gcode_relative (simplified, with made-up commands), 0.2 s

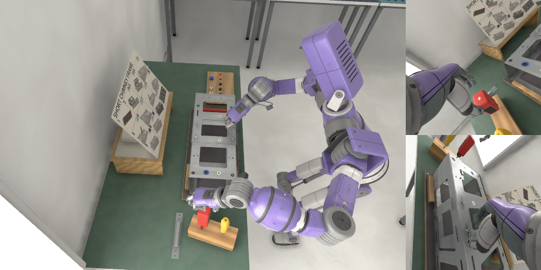R 471 -82 169, 21 -23 -95, 71 71 -1, 7, tips 17 31 107, 18 62 108, 7 44 74, -10 40 66. L 580 369 247, 0 0 -100, -96 28 0, 58, tips 15 -11 124, 24 -84 125, 6 -83 125, -10 -40 66. Base. Camera 594 815 1211, 1 -62 -78, -100 -4 3

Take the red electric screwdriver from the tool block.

T1 G91 G1 X0.0 Y0.0 Z0.0 A0.0 B0.0 C0.0 S7.6
T2 G91 G1 X0.0 Y0.0 Z0.0 A0.0 B0.0 C0.0 S57.9
